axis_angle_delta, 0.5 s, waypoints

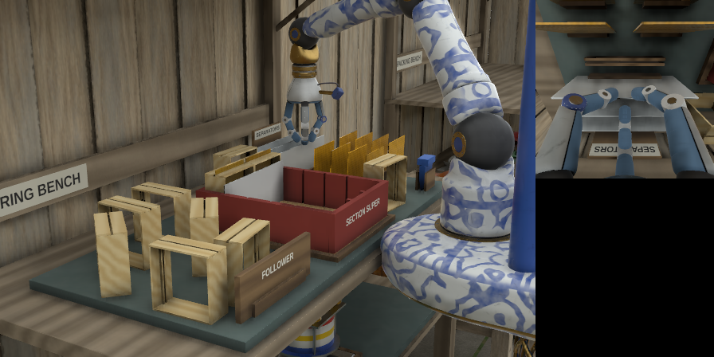R 543 -198 986, 0 -1 -100, 51 86 0, 22, tips 0 -19 146, 17 9 146, -16 10 146. Base. Camera -281 1339 1373, 50 -82 -27, -86 -51 -1

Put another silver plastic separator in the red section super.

position: 0.1 0.0 -1.5; rotation: -0.25 0.66 0.71 0.4; gripper: 1.2; thumb: 0.0 0.6 0.0; index: -0.5 -0.3 0.0; middle: 0.4 -0.3 0.0
base: 0.0 0.0 0.0
